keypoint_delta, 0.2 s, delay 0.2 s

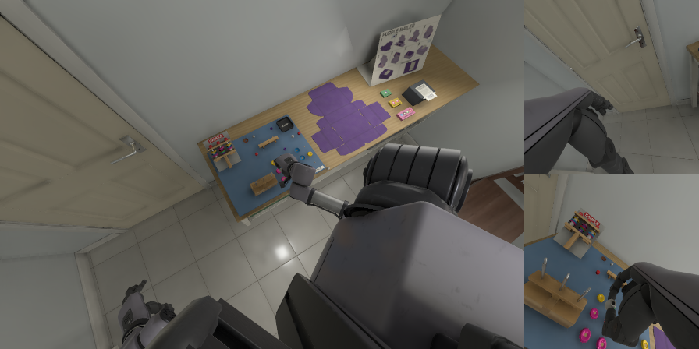R 92 846 305, 1 100 0, -46 0 89, 4, tips 15 32 108, 22 57 109, 5 44 66, -12 41 59, -27 39 53. L -346 695 -183, 0 100 0, 86 0 -51, 96, tips 15 12 123, 26 -105 124, 5 -106 125, -16 -106 122, -40 -102 103. Base. Camera 1822, 0 95 32, 100 0 0

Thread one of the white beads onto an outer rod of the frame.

R421481478505499512493499487t501503499i500497498m500500500r500500500l500500500 L500500500 B500500500
